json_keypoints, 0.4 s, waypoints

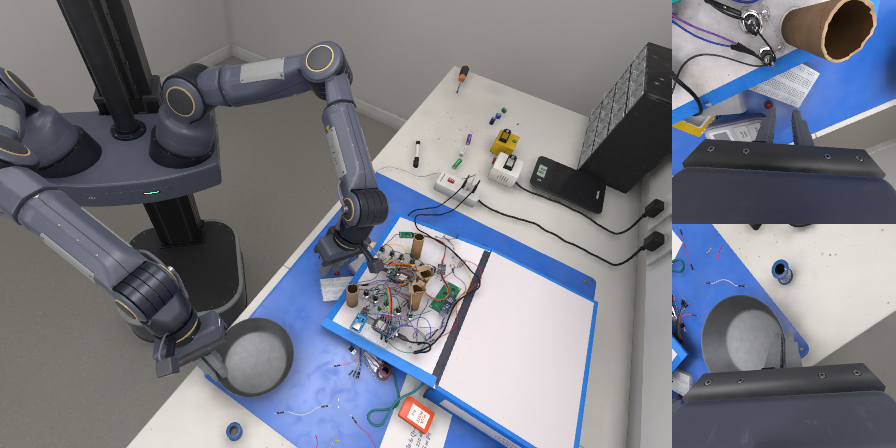R 662 207 33, 35 33 -87, 17 -94 -29, 4. L 479 463 28, -3 -21 -98, 30 -94 19, 22. Camera 889 298 749, -58 23 -78, 23 97 11
{"right": {"points": [619.6, 167.6, 137.7, 660.0, 218.5, 36.1, 664.2, 196.1, 29.3]}, "left": {"points": [482.5, 487.3, 145.7, 484.9, 442.7, 32.3, 472.2, 482.4, 24.4]}}

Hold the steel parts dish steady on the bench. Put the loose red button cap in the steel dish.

{"right": {"points": [619.9, 167.1, 135.9, 660.8, 215.7, 33.6, 664.3, 196.8, 27.9]}, "left": {"points": [436.8, 486.4, 145.1, 479.7, 456.6, 35.0, 477.4, 498.8, 30.8]}}
